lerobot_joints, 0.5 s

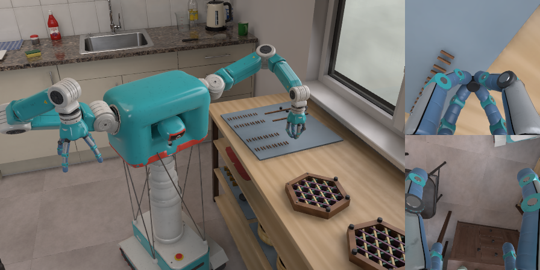R joints 169 108 -128 110 120 -115 -1, 303 -446 344, 0 0 -100, 83 56 0, 126, tips 0 -73 123, 72 0 123, 0 72 123, -72 0 123. L joints 58 108 -67 111 -78 71 78, 362 522 77, 0 0 -100, 50 87 0, 10, tips 0 12 123, 11 0 123, 0 -11 123, -12 0 123. Torso joints 316. Base. Camera 1308 -701 974, -70 51 -51, 60 80 -3
{"right_j1.pos": 168.6, "right_j2.pos": 108.0, "right_j3.pos": -128.3, "right_j4.pos": 110.1, "right_j5.pos": 120.1, "right_j6.pos": -115.0, "right_j7.pos": -0.9, "right_grip.pos": 100, "right_thumb_x.pos": 0.0, "right_thumb_y.pos": -72.6, "right_thumb_z.pos": 123.2, "right_index_x.pos": 72.4, "right_index_y.pos": 0.0, "right_index_z.pos": 123.3, "right_middle_x.pos": 0.0, "right_middle_y.pos": 72.4, "right_middle_z.pos": 123.3, "right_ring_x.pos": -72.4, "right_ring_y.pos": 0.0, "right_ring_z.pos": 123.3, "left_j1.pos": 58.0, "left_j2.pos": 107.7, "left_j3.pos": -66.6, "left_j4.pos": 110.9, "left_j5.pos": -78.1, "left_j6.pos": 71.2, "left_j7.pos": 78.3, "left_grip.pos": 8, "left_thumb_x.pos": 0.0, "left_thumb_y.pos": 12.2, "left_thumb_z.pos": 122.8, "left_index_x.pos": 10.9, "left_index_y.pos": 0.0, "left_index_z.pos": 123.3, "left_middle_x.pos": 0.0, "left_middle_y.pos": -11.3, "left_middle_z.pos": 122.7, "left_ring_x.pos": -12.5, "left_ring_y.pos": 0.0, "left_ring_z.pos": 123.1, "t1.pos": 315.7, "forward.pos": 0.0, "left.pos": 0.0, "turn_left.pos": 0.0}

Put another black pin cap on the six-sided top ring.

{"right_j1.pos": 168.7, "right_j2.pos": 107.9, "right_j3.pos": -128.2, "right_j4.pos": 110.0, "right_j5.pos": 120.2, "right_j6.pos": -115.2, "right_j7.pos": -0.9, "right_grip.pos": 100, "right_thumb_x.pos": 0.0, "right_thumb_y.pos": -72.5, "right_thumb_z.pos": 123.2, "right_index_x.pos": 72.3, "right_index_y.pos": 0.0, "right_index_z.pos": 123.3, "right_middle_x.pos": 0.0, "right_middle_y.pos": 72.3, "right_middle_z.pos": 123.3, "right_ring_x.pos": -72.3, "right_ring_y.pos": 0.0, "right_ring_z.pos": 123.3, "left_j1.pos": 70.5, "left_j2.pos": 82.2, "left_j3.pos": -66.0, "left_j4.pos": 101.4, "left_j5.pos": -85.7, "left_j6.pos": 83.0, "left_j7.pos": 75.1, "left_grip.pos": 0, "left_thumb_x.pos": 0.0, "left_thumb_y.pos": 3.9, "left_thumb_z.pos": 118.3, "left_index_x.pos": -2.7, "left_index_y.pos": 0.0, "left_index_z.pos": 115.7, "left_middle_x.pos": -1.0, "left_middle_y.pos": 0.7, "left_middle_z.pos": 116.7, "left_ring_x.pos": 1.6, "left_ring_y.pos": 1.0, "left_ring_z.pos": 116.1, "t1.pos": 314.6, "forward.pos": 0.1, "left.pos": 0.0, "turn_left.pos": 0.0}
